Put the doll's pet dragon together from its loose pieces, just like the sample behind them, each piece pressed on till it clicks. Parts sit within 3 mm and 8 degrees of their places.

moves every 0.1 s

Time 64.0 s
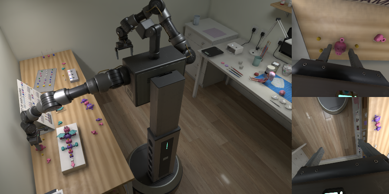C543 R457718607500600500411500454110e517618599 L311812463500600500527500404054e363704466

L500522500e499516512
L500512500
L500503500500500501460
L501500500500500500460
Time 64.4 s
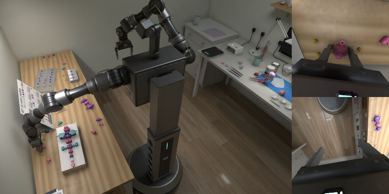C543 R457718607500600500411500454110e517618600 L311818463500600500527500404054e363708469

L500499500500500500460
hold
hold
hold
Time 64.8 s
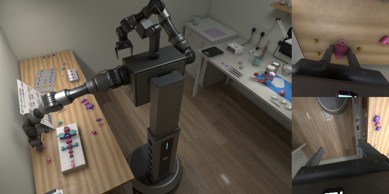C543 R457718607500600500411500454110e517618600 L311818463500600500527500404043e363708469

L501500500500500500460
L501500500500500500490
L501498501500501500490
L502490504500503500490
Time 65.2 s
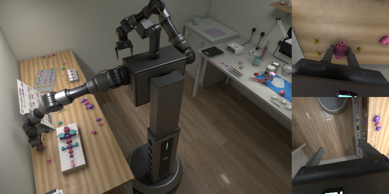C543 R457718607500600500411500454110e517618600 L311818464500600500527500404040e363708469

L504481509500507500500
L508474520500516500500
L514472530500525500500
L518470537500534500500
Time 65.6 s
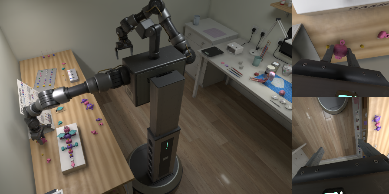C543 R457718607500600500411500454110e517618600 L315807473499600500499500400040e363698464

L520470540500541499500
L521472540500545499500
L521474539500547499500
L522478538500548499500
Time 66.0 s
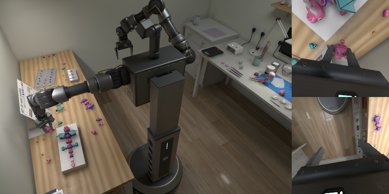C543 R457718607500600500411500454110e517618600 L324795490500600500438500421040e364691459

L523482537500548499500
L525486535500548499500
L526489534500548500500
L527493532500547500500
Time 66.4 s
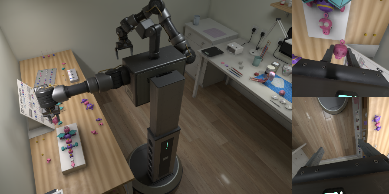C543 R457718607500600500411500454110e517618600 L334790504499600500402499480040e364690460

L528497531500547499500
L529501530500547499500
L530503529500547500500
L530506528501547500500
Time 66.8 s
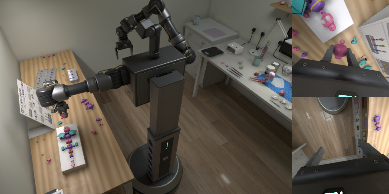C543 R457718607500600500411500454110e517618600 L346790516500600500411500546040e362692464

L530508527500547499500e494506519
L532510527500548499500e494507522
L531511528500548500500e494508525
L532514528500547500500
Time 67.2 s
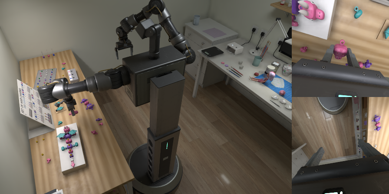C543 R457718607500600500411500454110e517618600 L359795528500600500462500592040e360696473

L532514530501547500500
L534515531501548500500
L535516533500547500500
L536517535500545500500
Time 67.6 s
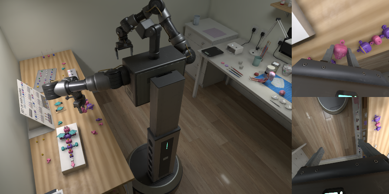C543 R457718607500600500411500454110e517618600 L373802541500600500529500596040e358702488

L534516536500542500500e502515548
L531515533500535500500
L526512529500526500500
L519509521500517500500
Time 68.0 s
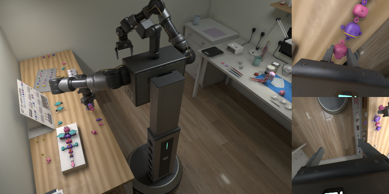C543 R457718608500600500411500454110e517618599 L384807553500600500566500575040e360708506

L513506514501511500500
L506503506501505500500
L502501502
L500499501500500500500
hold
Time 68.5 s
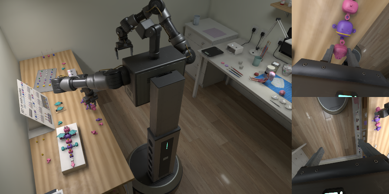C543 R457718607500600500411500454110e517618599 L388809557500600500574500567040e361710511

L500500500
L501506500500499500500
L501512500
L500514500500499500500
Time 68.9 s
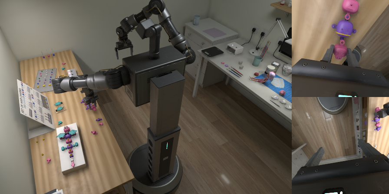C543 R457718607500600500411500454110e517618599 L388811557500600500573500568040e361712511

L500513500
L500509500
L501506500
L501504500
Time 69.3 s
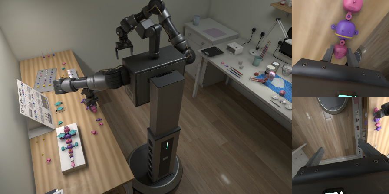C543 R457718607500600500411500454110e517618599 L388816557500600500573500568040e362714512

L501503500
L500504500
L500505500
L500505500
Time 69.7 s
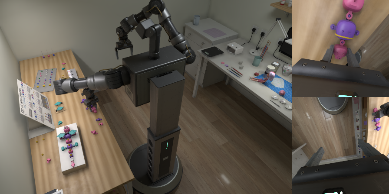C543 R457718607500600500411500454110e517618599 L388817557500600500573500568040e362715512

L500506500
hold
L500506500
L500503500
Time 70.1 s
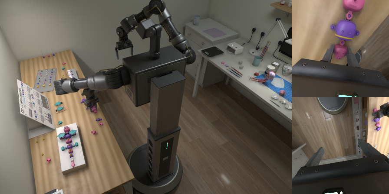C543 R457718607500600500411500454110e517618600 L388818557500600501573500568040e363716512

L500500500
L500498500
L500496500
hold
